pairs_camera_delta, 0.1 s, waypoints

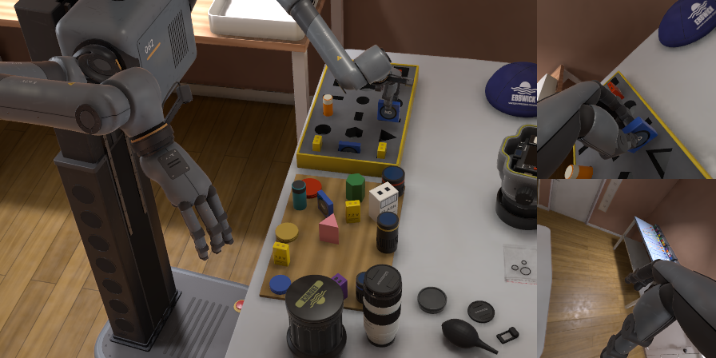R -108 63 1280, 7 72 69, 64 50 -59, 96, tips 17 -13 122, 29 106 123, 6 107 125, -18 107 121. L 319 -202 2182, 7 73 68, -36 66 -66, 9, tips 17 -33 123, 25 -60 124, 6 -59 124, -13 -42 56. Base. Camera 1517, -7 -72 -69

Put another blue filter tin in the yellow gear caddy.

R: position x=+0 y=+0 z=+0 rotation rx=-0.1 ry=+0.1 rz=-0.1 | L: position x=+8 y=-14 z=+46 rotation rx=+0.0 ry=-4.3 rz=-4.2 grip=-9 thumb thumb_x=+1 thumb_y=-14 thumb_z=-4 index index_x=-1 index_y=+7 index_z=-2 middle middle_x=+0 middle_y=+7 middle_z=-3 ring ring_x=+0 ring_y=+0 ring_z=+0 | base forward=+0 left=+0 turn_left=+0.0
